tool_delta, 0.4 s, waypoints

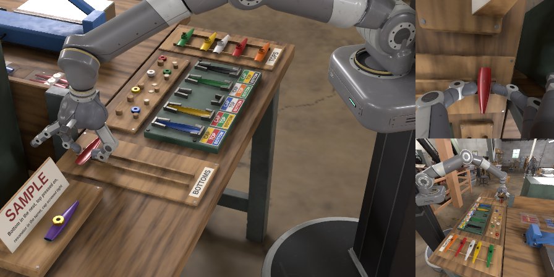R -292 970 1222, -7 100 3, -93 -8 35, 28, tips 0 -27 158, 30 124 157, 0 25 160, -30 123 159. Base. Camera 976, 0 60 80, 100 -1 0

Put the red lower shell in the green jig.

R500500499500500500490t500504500i500500500m500496500r500503498 B500500500
